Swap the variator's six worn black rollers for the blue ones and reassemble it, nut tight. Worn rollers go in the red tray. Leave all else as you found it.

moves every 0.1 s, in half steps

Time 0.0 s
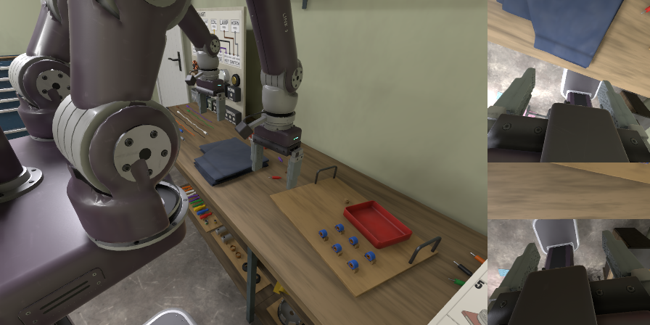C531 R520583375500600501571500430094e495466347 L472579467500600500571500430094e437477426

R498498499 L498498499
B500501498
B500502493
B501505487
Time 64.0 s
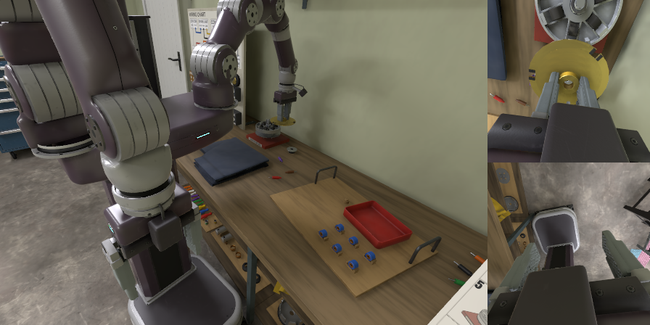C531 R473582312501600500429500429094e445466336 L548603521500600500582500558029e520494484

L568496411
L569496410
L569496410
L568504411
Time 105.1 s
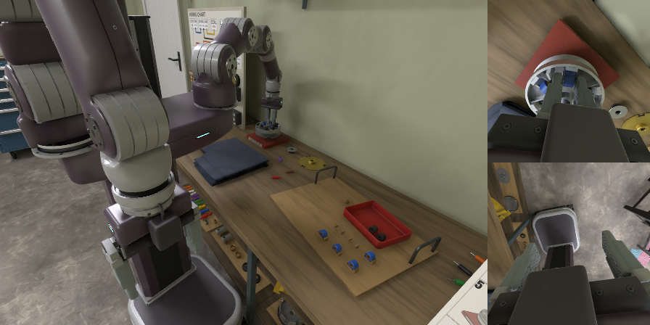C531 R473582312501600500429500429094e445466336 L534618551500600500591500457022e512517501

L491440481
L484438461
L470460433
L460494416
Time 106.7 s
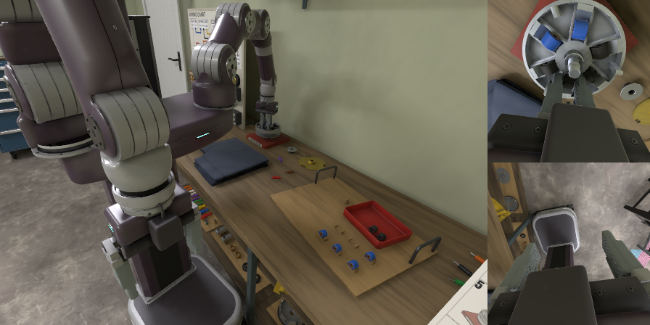C531 R473582312501600500429500429094e445466336 L527619535500600500590500457014e510507496

hold
hold
L498488499
L498468499
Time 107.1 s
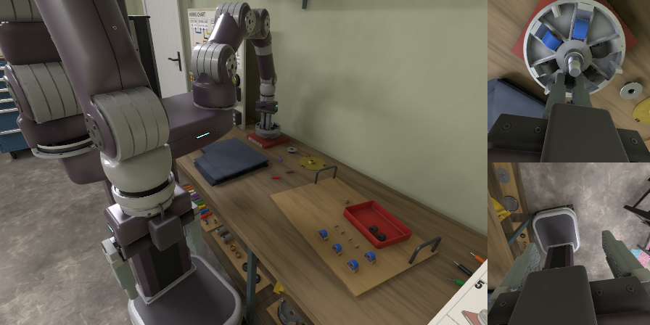C531 R473582312501600500429500429094e445466336 L527618535500600500590500457014e510506496

L500448497500506500500
L502436494500516500500
L512438477500526500500
L528452449499534502500
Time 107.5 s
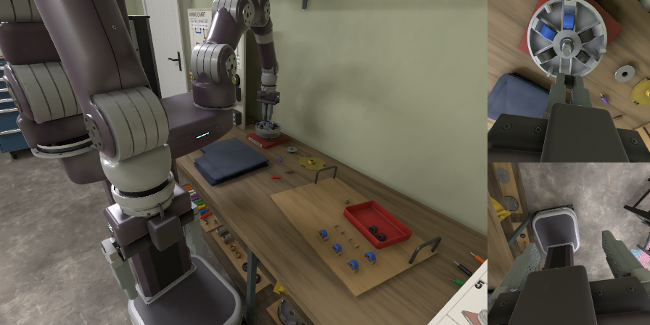C531 R473582312501600500429500430094e445466336 L529606532500600501584500446014e509496492

L542472424499538502500
L551488408499538502500
L555496402498540499500
L555500399498540499500
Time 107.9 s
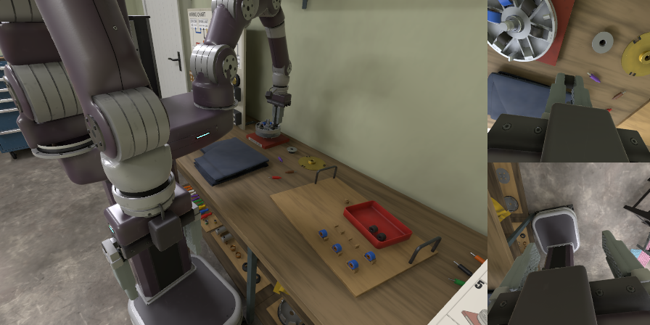C531 R473582312501600500429500429094e445466336 L538603516499600501568501427014e516489482

L555500399498538499500
L555500399497538500500
L555500399497540500500
L557500400498540499500
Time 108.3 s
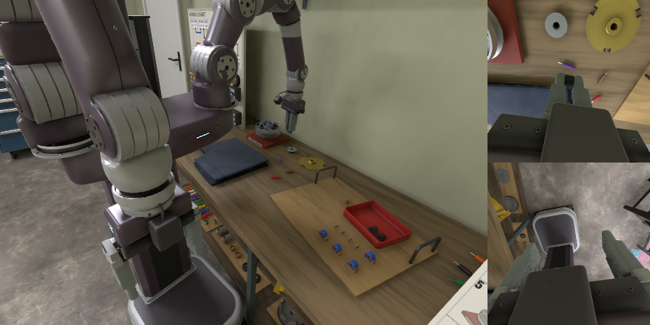C531 R473582312501600500429500429094e445466336 L551604493499600501542501409014e524486471

L555500399498538499500
L555500399498538499500
L557498400498540499500
L555498399498540499500
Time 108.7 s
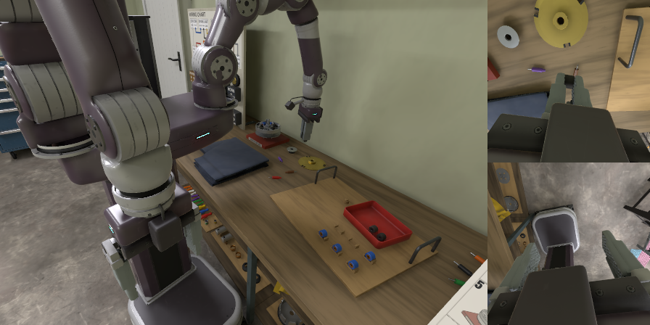C531 R473582312501600500429500430094e445466336 L563604472499600502515502401014e532485458

L555500399497540498500
L557500400496538499500
L557498400497538500500
L555500399498540499500
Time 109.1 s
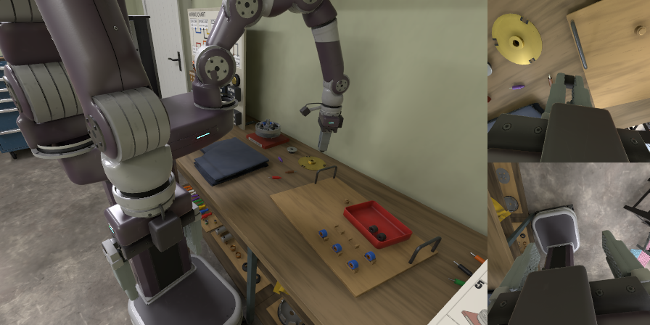C531 R473582312501600500429500429094e445466336 L575604451499600501487501401014e538487445

L557498400498540499500
L557500400498540499500
L555500399498538499500
L554500400498538499500
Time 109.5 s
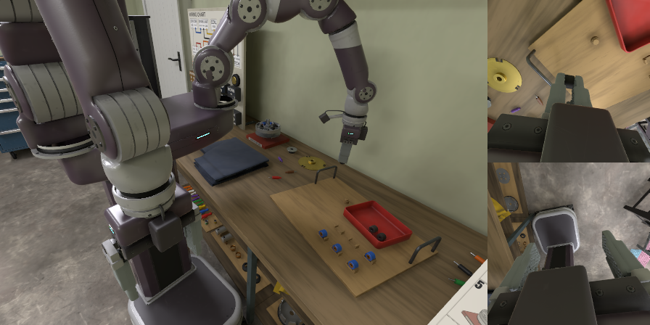C531 R473582312501600500429500429094e445466336 L585604433499600501463501407014e544491431

L557498400498540499500
L557498400497540498500
L554502400498540499500
L553506405498540499500
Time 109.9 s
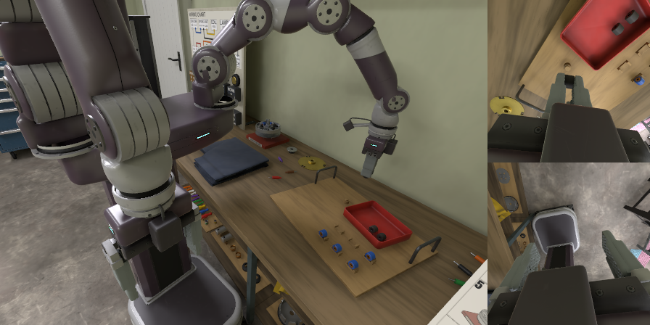C531 R473582312501600500429500429094e445466336 L598604409499600501436500424014e548498419

L548520416498538499500
L537536430498538499500
L526554447498540499500
L519570464497538498500
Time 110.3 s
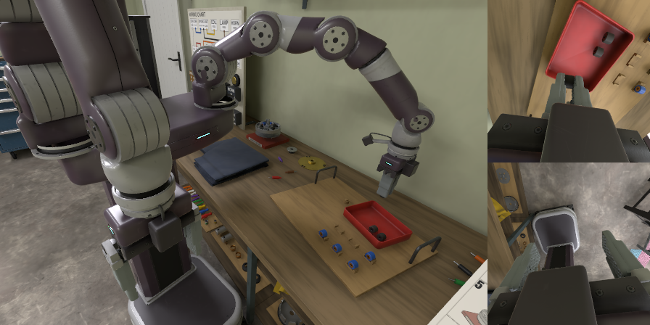C531 R473582312501600500429500429094e445466337 L605613396499600501417500444014e552511411

L510572480497532498500
L503560492498524499500
L500538497500514497500
L497516500500506497500
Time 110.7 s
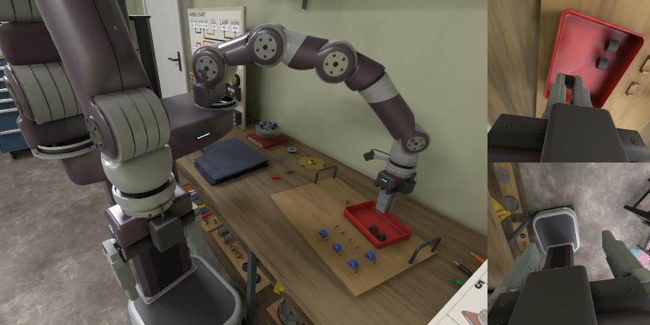C531 R473582312501600500429500429094e445466337 L606624394500600500410500457014e554523409

L497502500
hold
hold
L494518501
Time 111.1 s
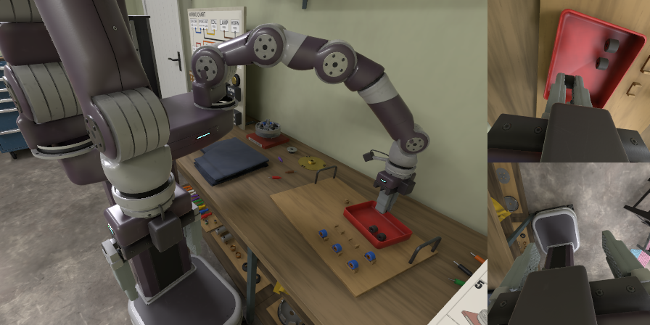C531 R473582312501600500429500429094e445466337 L606624394500600500409500458014e554523409

L492536501
L492540501500500500500
L496530499
L497518500
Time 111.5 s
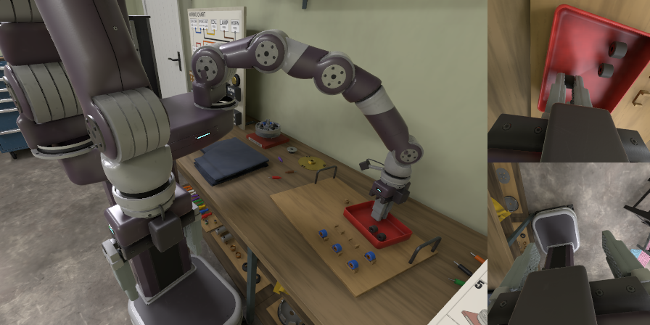C531 R473582312501600500429500429094e445466337 L605632394499600500409500458014e555529409

hold
hold
hold
L497498500500500500514
hold
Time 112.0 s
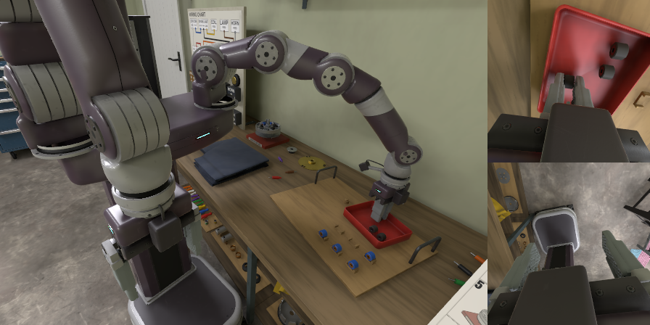C531 R473582312501600500429500429094e445466337 L605633394500600500409500458028e555530409

hold
hold
L497486500
L497466500
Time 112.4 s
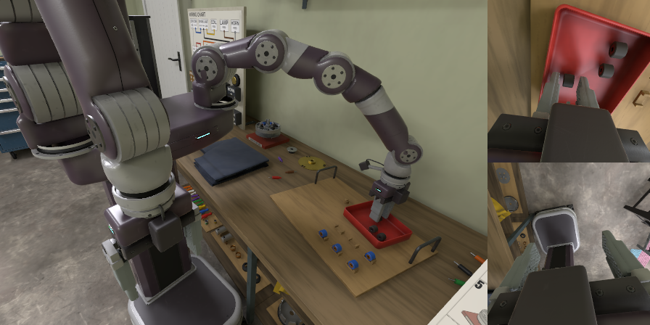C531 R473582312501600500429500429094e445466337 L605631394500600500409500458028e555529409

L490452487
L476450462
L461464439
L451482421
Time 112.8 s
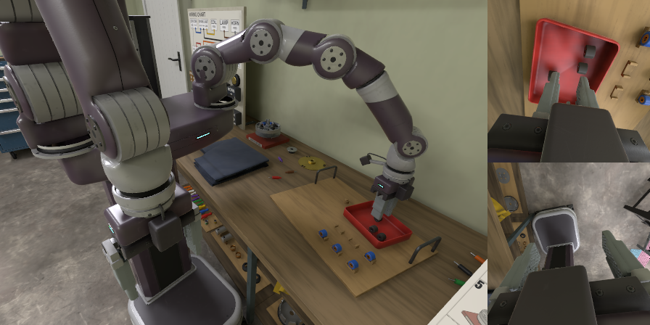C531 R473582312501600500429500430094e445466337 L600623385500600500409500458028e552520405

L447496414
L447498411
L447498416
L450500420
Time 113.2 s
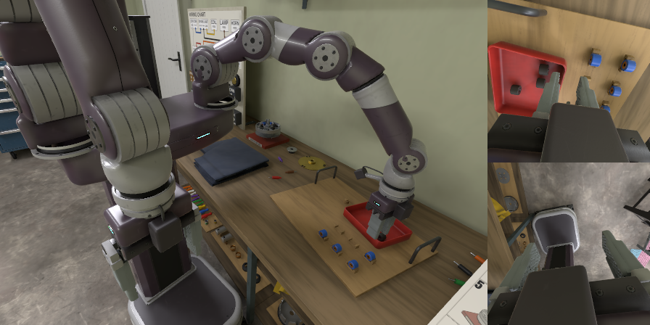C531 R473582312501600500429500429094e445466337 L589623367500600500409500458028e546518394

L459506435
L474514458
L485514479
hold
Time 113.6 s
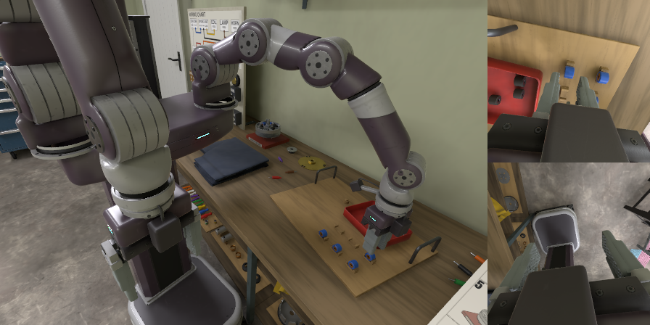C531 R473583311501600500429500429094e445466337 L584626359500600500409500458028e543520388

L497500500
hold
hold
L499514502
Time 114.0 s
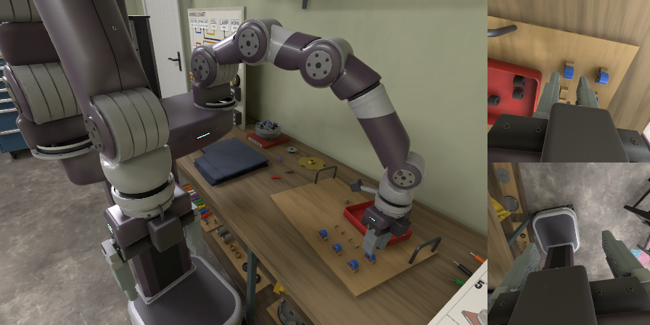C531 R473582312501600500429500429094e445466337 L584626359500600500409500458028e543520388

L499528502
L499532502
L499524502
L499514502
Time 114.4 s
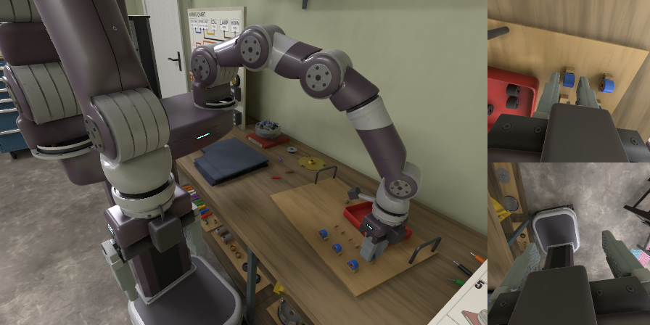C531 R473582312501600500429500429094e445466337 L584632359500600500409500458028e543526387

hold
hold
hold
L498498499500500500472
hold
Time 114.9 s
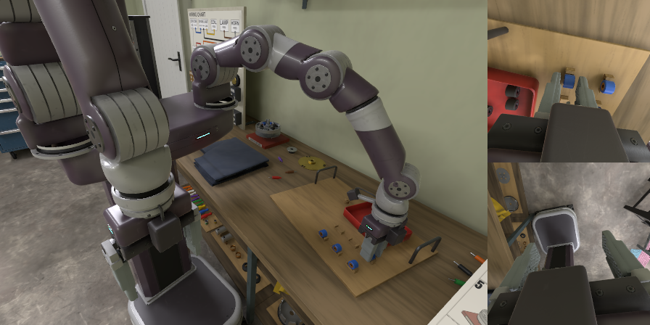C531 R473582312501600500429500429094e445466337 L584633359500600500409500458014e543526387

hold
hold
L498486503500498500500
L499464502500496500500
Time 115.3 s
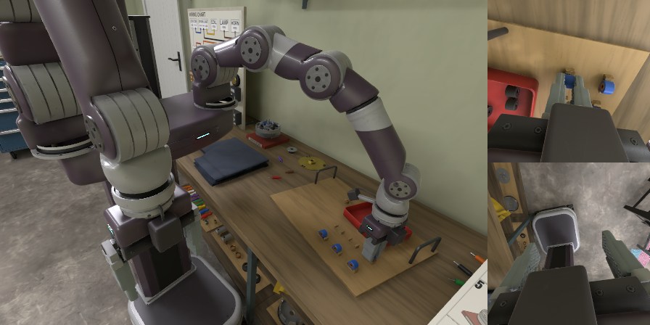C531 R473583312501600500429500429094e445466337 L584632359500600500410500457014e543526387

L499436502500490500500
L498412503500478500500
L493404512502470501500
L487406530502464501500
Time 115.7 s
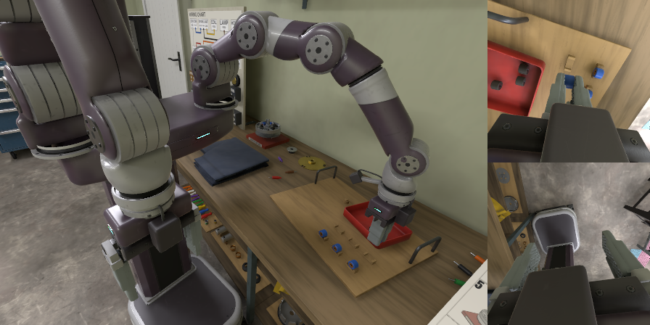C531 R473583312501600500429500429094e445466337 L584616360500600500416500445014e542511389

L482422551502462501500
L472444574502462501500
L467468592502462501500
L465484601502464501500
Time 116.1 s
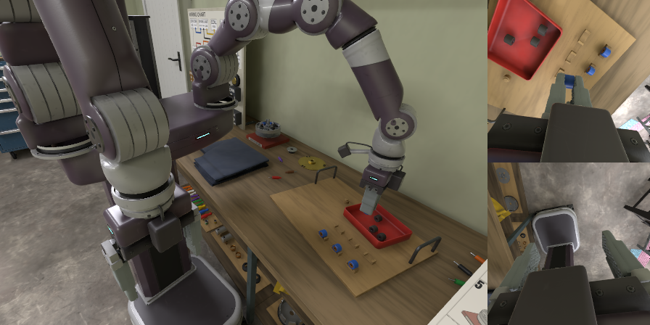C531 R473582312501600500429500429094e445466337 L580604374501600500434500425014e538495398

L463494604502466501500
L461498606502466501500
L460498607502466501500
L460498607502466501500
